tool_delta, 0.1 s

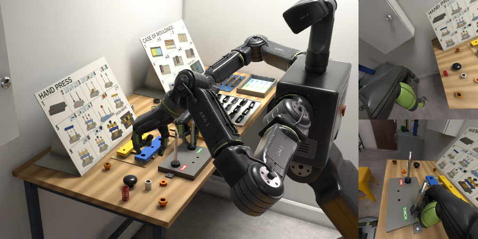R 59 786 1448, 21 91 -36, -87 0 -49, 3, tips 14 34 122, 17 60 124, 6 44 66, -10 42 58, -22 41 53. L -64 598 1055, 0 100 1, 99 0 -10, 26, tips 15 -18 124, 15 -75 125, 6 -43 74, -10 -40 66, -22 -39 60. Base. Camera 828, 1 43 90, 100 -2 0

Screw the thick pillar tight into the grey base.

R500501500500500500525t501481502i498517501m500500504r500500504l501499505 L500500500500500500499t500501500i500500500m500500500r500500500l500500500 B500500500
